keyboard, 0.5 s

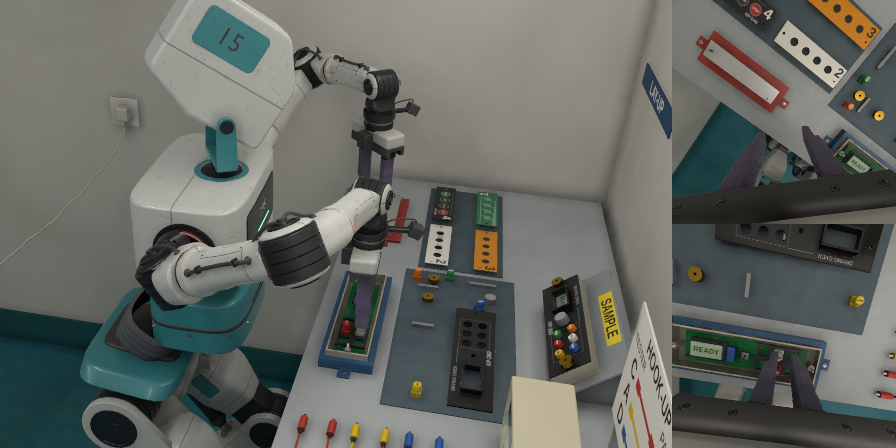R 92 888 1202, 1 100 0, -16 0 -99, 20. L 122 817 1571, 0 100 0, 57 0 -82, 60. Base. Camera 955, 2 50 87, 100 -5 0

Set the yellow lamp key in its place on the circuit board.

R> d64 r5 s97 q29 z10
